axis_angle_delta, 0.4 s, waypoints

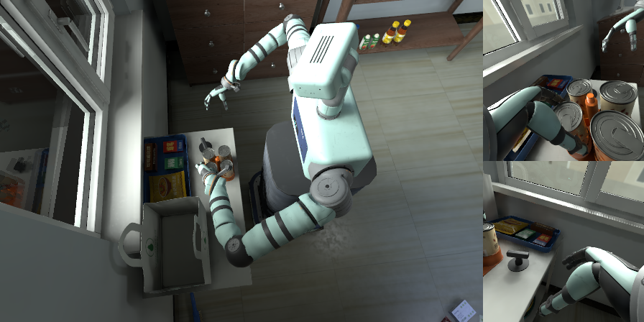R 361 -328 110, 8 50 -86, 99 -15 0, 75, tips 12 -4 105, 18 83 106, 3 83 106. L 417 -33 105, -28 -34 -90, -79 61 1, 76, tips 13 5 105, 18 -83 106, 3 -83 105. Base. Camera 341 417 1277, -5 -37 -93, -99 13 0

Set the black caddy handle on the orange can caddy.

right position: 0.0 0.0 0.0; rotation: -0.98 -0.22 -0.02 0.1; gripper: 7.5; thumb: 0.0 -0.1 0.0; index: 0.0 0.0 0.0; middle: 0.0 0.1 0.0
left position: 0.7 -0.1 3.1; rotation: 0.43 -0.51 -0.75 1.6; thumb: 0.0 0.0 0.0; index: 0.0 0.0 0.0; middle: 0.0 0.0 0.0
base: 0.0 0.0 0.0
